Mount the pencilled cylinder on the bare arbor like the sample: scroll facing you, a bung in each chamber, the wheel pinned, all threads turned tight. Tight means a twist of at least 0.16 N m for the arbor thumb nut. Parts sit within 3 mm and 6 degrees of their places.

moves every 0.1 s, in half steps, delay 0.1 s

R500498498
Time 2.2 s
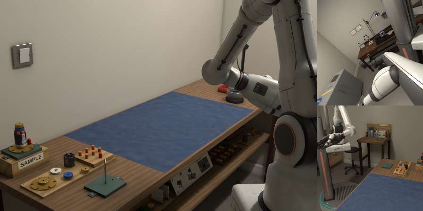C519 R624596557571537560561512421137t521485675i530648677m506649678r482650673l460647646e579502472

B504497500
B514488500
B526477500
B535470500
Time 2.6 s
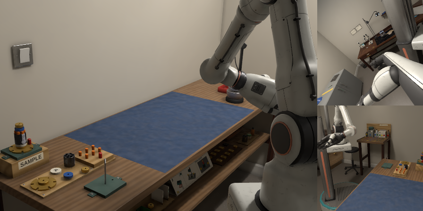C519 R621596559570537561561513422137t521485675i530649677m506649678r482650673l460647646e576502473

B536468500
B531472499
B522481499
B510492500
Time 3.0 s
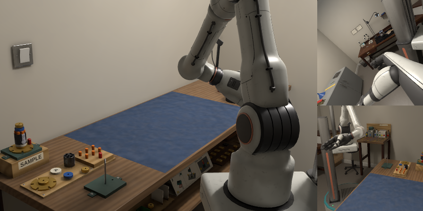C519 R603596573571537560560512421137t521484675i530648677m506649678r482650673l460647646e558502487

hold
hold
R502500500
hold
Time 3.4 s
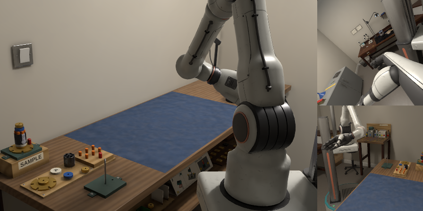C519 R604596572571537560561512421137t521484675i530649677m506649678r482650673l460647646e558502487

hold
hold
hold
Rm500498500
Ri497500500m500479499r500489502l500498501
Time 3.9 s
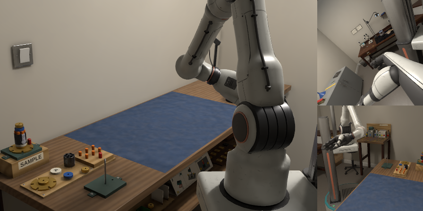C519 R603596572571537560561512421137t521484675i530648677m506649678r482650673l460647646e558502487

Ri494500500m500443482r500447494l502472509
Ri493500499m502425449r502413457l508428497
Ri495500499m503443434r504429429l510415458
Rm503475452r502469434l506447433
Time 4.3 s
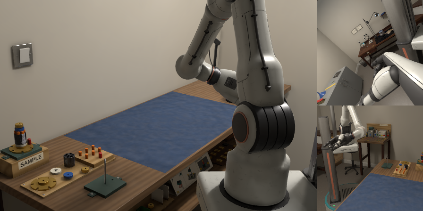C519 R603596572571537560561512421106t521484675i523648676m507575640r484570645l466588650e558502487

Rm501494480r501496467l502485452
Rm500499494l500501478
Rm500500498r500500497l501500497
Rl501500497
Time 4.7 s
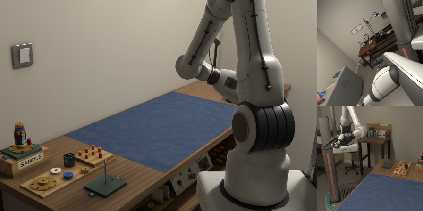C519 R603596572571537560561512421100t521484675i522648676m509562606r485557595l469555588e558502487

R500498498t500505501i500488502l501501497
R500494498t500510501i500482502
R500492498t500512501i500483501
R500494498t500513500i500487500
Rt500512500i500487500
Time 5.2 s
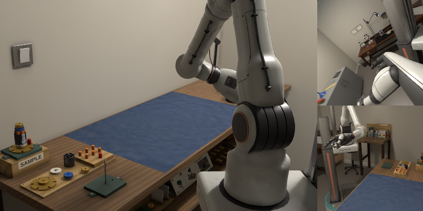C519 R603595572571537560561512421081t522494677i522630678m509562606r485557594l470556585e558502486

Rt500512500i500487500
Rt500513500i500487494
Rt500512500i500488486
Rt500510499i502488480
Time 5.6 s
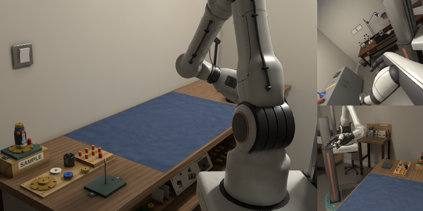C519 R603595572571537560561512421056t522510677i522613676m509562606r485557594l470556585e558502486

R499498496t500509494i500497491
Rt500510486i501497494
R499498496t500509483i500498497
Rt500505489
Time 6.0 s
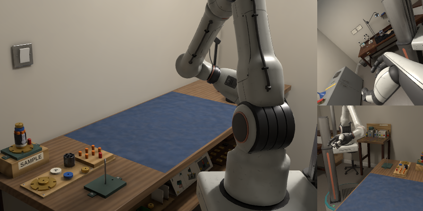C519 R603595572571537560561512421036t522525670i523602660m509562606r485557594l470556585e558502486

R500498498t501504492
Rt500500502i500498500
Rt500499501i500501500
R496498501500498500500t500501500i500499499
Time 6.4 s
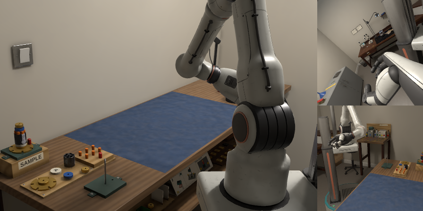C519 R603595572571537560561512421029t523531658i523600656m509562606r485557594l470556585e558502486

R491500506502494501500t501503495i500501500
R486500511503492503500
R483500514503490503500
R476500518505486505500
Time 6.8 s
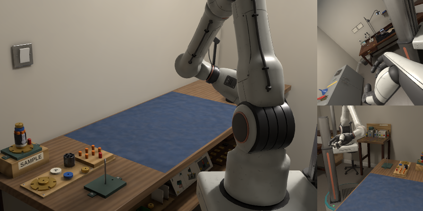C519 R602595574568537563563514424027t523533655i523600656m509562606r485557594l470556585e558502485

R470500521505484505500
R463500527506480507500
R456500533506476509500
R451498534506474509500
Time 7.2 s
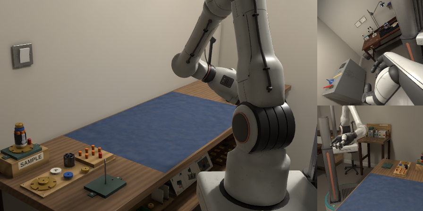C519 R595595580559537572571519432027t523533655i523600656m509562606r485557594l470556585e557501483

R439498537506470509500
R431498537504466509500
R422496537504464509500
R410494538505460511500
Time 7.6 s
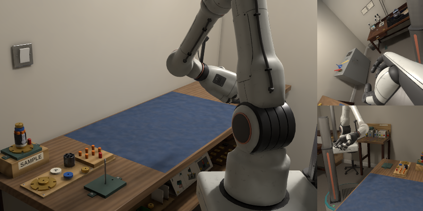C519 R581595589540537584582526449027t523533655i523600656m509562606r485557594l470556585e556500480

R399494534503456512500
R388492529503452512500
R379492520502450510500
R367490513500446510500
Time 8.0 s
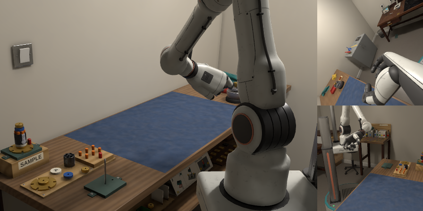C519 R559594598510536593591534477027t523533655i523600656m509562606r485557594l470556585e556498475

R357490505498442509500
R347488495499438506500
R334484486499434502500
R328480477500432498500
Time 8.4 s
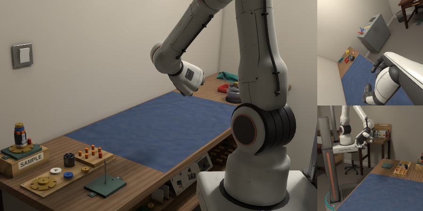C519 R526593600471535589591539514027t523533655i523600656m509562606r485557594l470556585e557496469

R328476475503432493500
R335474473505434488500
R340474468507434484500
R349478460508436482500
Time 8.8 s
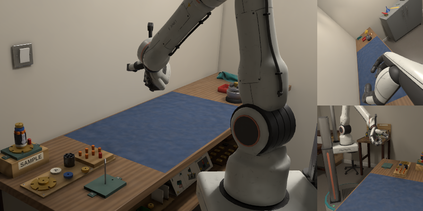C519 R487588595435537567576534555027t523533655i523600656m509562606r485557594l470556585e555496467

R353480453510438481500
R361484444511438479500
R372490436511440477500
R383496429513442476500
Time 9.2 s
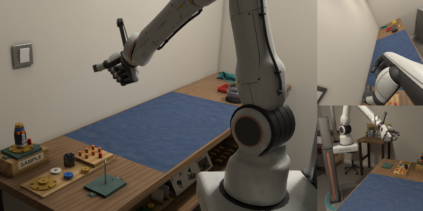C519 R454585584418546535548519586027t523533655i523600656m509562606r485557594l470556585e551497468

R391500423515442476500
R405506420514446474500
R415508419514448472500
R426512421514450472500
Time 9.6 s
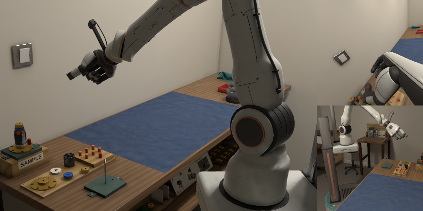C519 R430587567420560507511504599027t523533655i523600656m509562606r485557594l470556585e547499470

R439514424514452472500
R448516428516454472500
R455514433516458472500
R465516438516462474500
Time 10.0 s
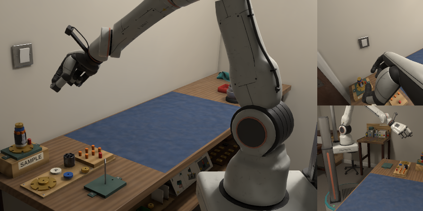C519 R417593550436576488476494597027t523533655i523600656m509562606r485557594l470556585e542500471

R474518444516464474500
R482520451516466474500
R486518458517468475500
R492518467515472476500
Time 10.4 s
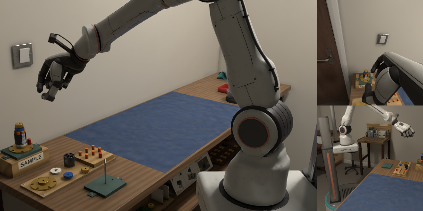C519 R412598538458589484449491586027t523533655i523600656m509562606r485557594l470556585e538502470

R495514472515474478500
R499512478516476480500
R500510482514480482500
R501508485512482483500
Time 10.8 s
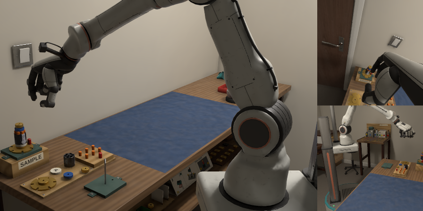C519 R412603533477597489431492572027t523533655i523600656m509562606r485557594l470556585e534503470

R504506489511484485500
R504504491511486487500
R504504493509490488500
R503502495508492490500
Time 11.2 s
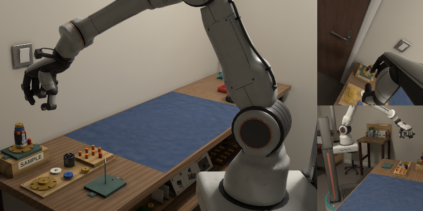C519 R412605530491600497422495562027t523533655i523600656m509562606r485557594l470556585e531505470

R501500496506492492500
R503498497505494495500
R503498497503496497500
hold
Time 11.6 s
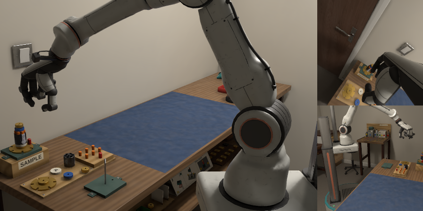C519 R413606530497600501419497558027t523533655i523600656m509562606r485557594l470556585e530505470

R502498500
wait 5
R504496499
R506496499
hold
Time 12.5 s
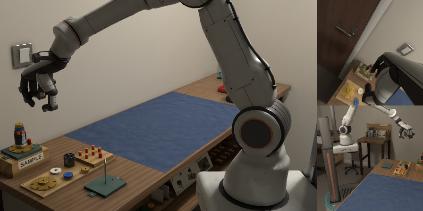C519 R413605530497600502418497557027t523533655i523600656m509562606r485557594l470556585e530505470

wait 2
R502500500
R502506500e498508500
R502514500e500516500
R504522499e500526500
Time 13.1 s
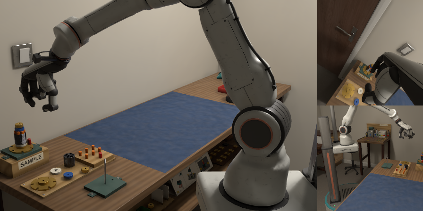C519 R413606530497600502418497557027t523533655i523600656m509562606r485557594l470556585e531505470

R504530499e500534500
R502540500e498540500
R502548500e496542501
R502548500e496542501
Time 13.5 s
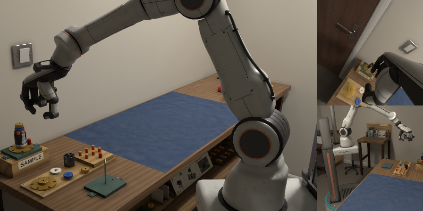C519 R413613530497600501418497557027t523533655i523600656m509562606r485557594l470556585e530512470

R503542497e498542500
R503538497e500542498
R502536500e500542500
R502538500e500542500
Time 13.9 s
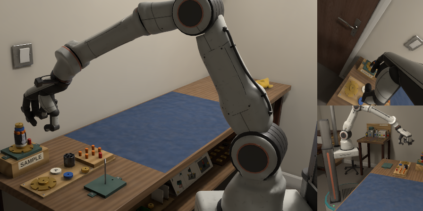C519 R413624530497600501418497557027t523533655i523600656m509562606r485557594l470556585e530522470

R502540500e500542500
R502542500e498542500
R502538500e500540500
R502536500e500540498
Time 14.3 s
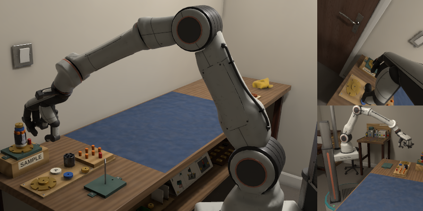C519 R413633530497600501418497557027t523533655i523600656m509562606r485557594l470556585e530531470

R503538497e500542500
R503538497e500542498
R502538500e500542500
R502540500e498542500
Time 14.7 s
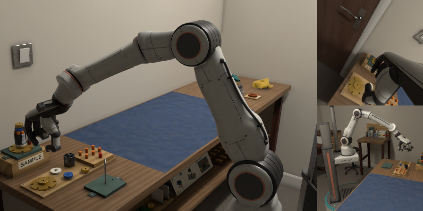C519 R413642530497600501418497557027t523533655i523600656m509562606r485557594l470556585e530540470

R502540500e500542500
R502538500e500542500
R502538500e500542500
R502538500e500542500
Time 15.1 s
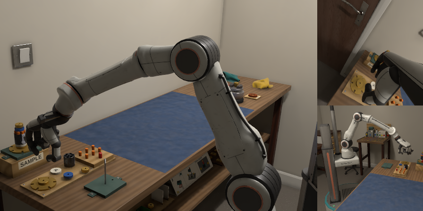C519 R413651530497600501418497557027t523533655i523600656m509562606r485557594l470556585e530549470

R502540500e500542500
R502538500e500542500
R502540500e500542500
R501540498e500542500
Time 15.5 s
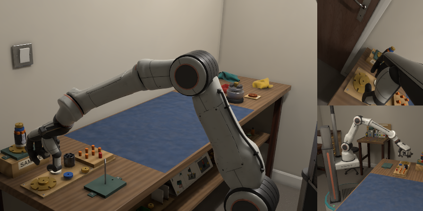C519 R413660530497600501418497557027t523533655i523600656m509562606r485557594l470556585e530558470

R503538497e500540498
R504530499e501538498
R502520500e503534497
R500508500e501520498
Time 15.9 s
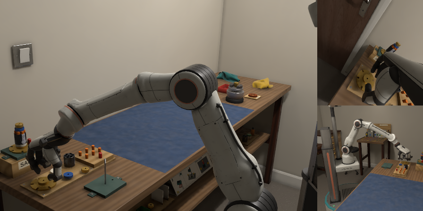C519 R413668530497600501418497557027t523533655i523600656m509562606r485557594l470556585e530567470

hold
hold
hold
hold
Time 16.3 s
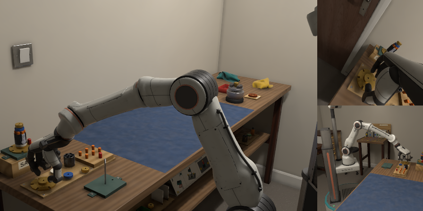C519 R413669530497600501418497557027t523533655i523600656m509562606r485557594l470556585e531569469

R498510500502500500500
R494520501
R494524501
R498518500
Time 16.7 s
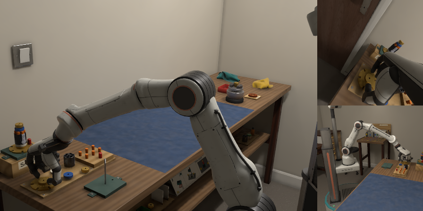C519 R412672531498600502418497557027t523533655i523600656m509562606r485557594l470556585e529570470

R502510500
hold
hold
Rt501504500i500498500
Rt501507500i500495500
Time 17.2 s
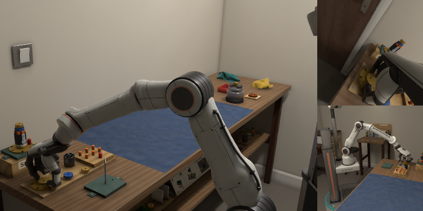C519 R412674531497600502418496557027t523533654i523600656m509562606r485557594l470556585e528571470

hold
Ri500496501
Rt500497501i501496501
Ri501496500
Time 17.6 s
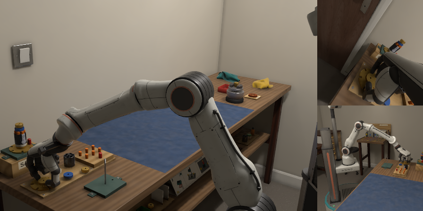C519 R412674531497600502418496557019t524539654i524595656m509562606r485557594l470556585e528571470

Ri501495500
Ri500495500
Rt500501500i499500500
Rt501509498i501494497m500500498r500501498l500500498
Rt501517495i502487494m500499495r500500496l500500496
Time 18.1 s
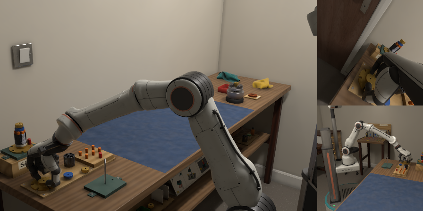C519 R412674531497600502418496557019t524536654i525591656m509562605r485557594l470556585e528571470

Rt502521492i503482491r500500496l501500496
Rt502519493m500500495r500500496l501501496
Rt502520493i503481491m500500495r500501496l501501496
Rm500500496r500501496
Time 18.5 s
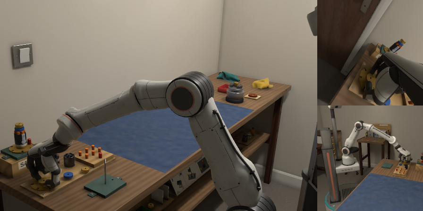C519 R412674531497600502418497557014t524540654i525590655m509561600r486557589l470556580e528571470

Rm500500496r500501496l500501497
Rm500500496r500501496l500501497
Ri504481491m500500496r500501496l500501497
R502498500m500501496r500501497l500501497
